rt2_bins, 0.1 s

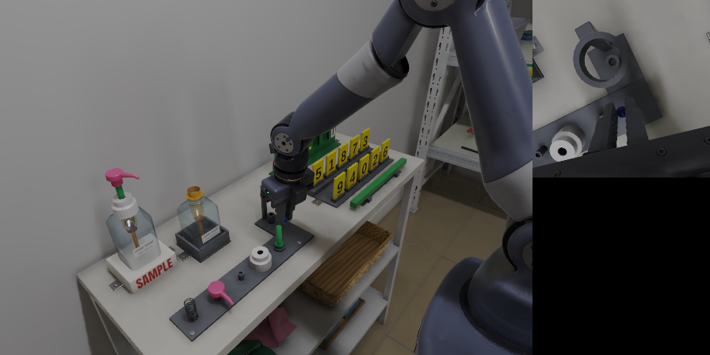R 515 13 881, 15 -5 -99, -25 -97 1, 13. Base. Camera 127 532 1400, 54 -65 -54, -78 -62 -4

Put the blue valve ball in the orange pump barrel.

0 133 133 145 129 130 128 230 128 128 128
